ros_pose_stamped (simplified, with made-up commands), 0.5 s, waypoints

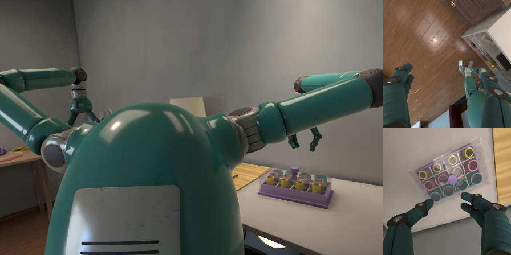R 386 -502 195, 4 1 -100, 82 57 3, 52, tips 0 -35 145, 12 34 146, -12 34 147. L 376 379 300, 0 0 -100, 0 -100 0, 126, tips 0 75 145, 12 -74 147, -12 -74 147. Base. Camera -512 -144 404, 99 8 -12, 8 -99 -7
right_pose: {position: {x: 0.3857, y: -0.5022, z: 0.1954}, orientation: {x: 0.466, y: 0.885, z: 0.012, w: 0.014}}
right_gripper: {position: 0.0518}
right_thumb: {thumb_x: 0.0000, thumb_y: -0.0347, thumb_z: 0.1452}
right_index: {index_x: 0.0115, index_y: 0.0340, index_z: 0.1464}
right_middle: {middle_x: -0.0115, middle_y: 0.0343, middle_z: 0.1468}
left_pose: {position: {x: 0.3759, y: 0.3788, z: 0.2996}, orientation: {x: -1.000, y: -0.001, z: -0.001, w: 0.000}}
left_gripper: {position: 0.1261}
left_thumb: {thumb_x: 0.0000, thumb_y: 0.0751, thumb_z: 0.1454}
left_index: {index_x: 0.0115, index_y: -0.0741, index_z: 0.1465}
left_middle: {middle_x: -0.0115, middle_y: -0.0741, middle_z: 0.1465}
base: {forward: 0.0000, left: 0.0000, turn_left: 0.000}

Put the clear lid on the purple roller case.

right_pose: {position: {x: 0.3851, y: -0.5183, z: 0.1977}, orientation: {x: 0.466, y: 0.884, z: 0.011, w: 0.013}}
right_thumb: {thumb_x: 0.0000, thumb_y: -0.0349, thumb_z: 0.1452}
right_index: {index_x: 0.0115, index_y: 0.0338, index_z: 0.1464}
right_middle: {middle_x: -0.0115, middle_y: 0.0340, middle_z: 0.1467}
left_pose: {position: {x: 0.3760, y: 0.3788, z: 0.2996}, orientation: {x: -1.000, y: 0.000, z: -0.001, w: 0.000}}
